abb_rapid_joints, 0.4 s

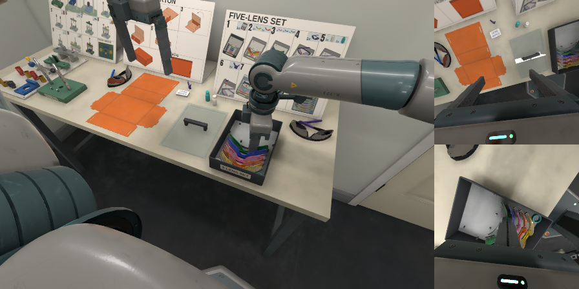R joints 94 -3 -99 92 -86 81 -21, 506 155 31, 0 0 -100, -91 -42 0, 2. L joints 137 73 -122 107 106 -99 32, 487 496 220, 0 0 -100, 0 -100 0, 128. Torso joints 583. Base. Camera 120 44 523, 54 33 -77, 52 -85 0
T_ROB_R: MoveAbsJ [94.1,-3.3,-98.9,91.7,-86.4,80.6,-20.7], vmax, fine, tool0;
T_ROB_R: g_MoveTo 1.9;
T_ROB_L: MoveAbsJ [136.9,73.1,-121.6,107.2,106.0,-99.4,31.8], vmax, fine, tool0;
T_ROB_L: g_MoveTo 128.0;
Set_torso [583.0];
Set_base [0.0,0.0,0.0];

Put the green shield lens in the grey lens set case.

T_ROB_R: MoveAbsJ [94.0,-3.3,-99.0,91.6,-86.4,80.6,-20.8], vmax, fine, tool0;
T_ROB_R: g_MoveTo 16.9;
